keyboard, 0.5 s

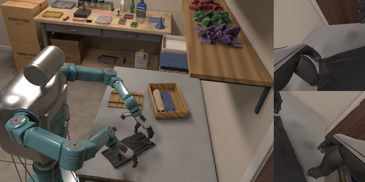R 17 1097 835, 6 100 7, 93 -3 -38, 66, tips 15 6 125, 21 88 126, 4 87 126. L 104 1097 1029, -1 99 -10, -90 4 44, 67, tips 15 -6 124, 21 -88 125, 4 -87 125. Base. Camera 1960, 4 59 80, 100 -6 0

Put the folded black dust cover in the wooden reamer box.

R> d21 r2 w14 i3 q17 l1 x1 L> a37 r2 w6 k3 q14 j1 x1
